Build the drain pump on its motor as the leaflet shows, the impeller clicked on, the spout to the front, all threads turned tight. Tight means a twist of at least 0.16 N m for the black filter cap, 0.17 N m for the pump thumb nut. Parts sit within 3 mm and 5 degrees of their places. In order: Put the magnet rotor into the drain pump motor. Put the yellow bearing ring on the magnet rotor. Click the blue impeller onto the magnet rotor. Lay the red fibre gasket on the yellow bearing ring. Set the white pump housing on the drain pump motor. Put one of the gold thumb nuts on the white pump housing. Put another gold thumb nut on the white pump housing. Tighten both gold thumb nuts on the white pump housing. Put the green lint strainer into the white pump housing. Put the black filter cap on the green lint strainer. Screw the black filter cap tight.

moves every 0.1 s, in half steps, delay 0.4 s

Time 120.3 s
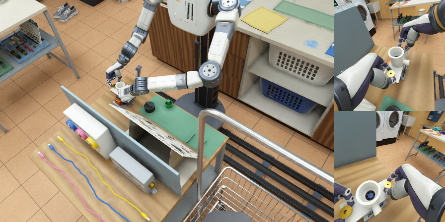C552 R407766504494590457401500513009t514530624i516564625m506545563r490543556l478541551e440754599 L430766483503591542600499495010t517471624i515437625m507455563r490457556l478458551e533710459

L500500500
hold
R498500500500496500500t503511497i500491497 L500500500500498500500t499489497i502510497
R498500502500480500500t501504499i500497499e480494523 L500500498498482500500t500496499i501504499
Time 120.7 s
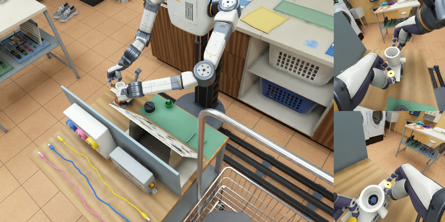C552 R407766504487590459405500530009t514530624i516564625m506545563r490543556l478541551e444755593 L429766483510590542597500478010t516471624i515437625m507455563r490457556l478458551e528711461

R496500501500462500500t500499500i500501500 L502500498498462500500t500501500i500499500
R496500501500448500500t500497500i501503500 L504500499500446500500t500503500i499497500e550496478
R496500501500440500500t500497500i501504500 L506500501500440500500t500504500i499496500e549504483
R496500501502434500500 L506500503500436500500i500497500
R496500499500432500500t500499500 L506500503500436500500
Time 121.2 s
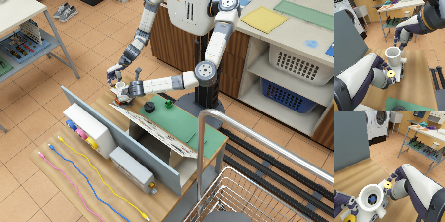C552 R407766504489590459403500525010t514529624i515564625m506545563r490543556l478541551e443755595 L429766483508591542598500482010t516471624i516437625m507455563r490457556l478458551e530711461

R496502499500430500500t500498500m500499503r500499502l500499501 L504500503500432500500i500498500m500501505r500502503l500501501
R496502497500430500500i499501500m500499506r501497503l500498505 L504500503500430500500m500501506r500502506l501502505
R496502497500426500500r500498506l500499504 L502500502500426500500t499500500m500500506r500501505l500502504
R497502495500418498500t501499500m500500506r500499504l501498504 L502500502500418500500i500499500m500500503r500501503l501501506
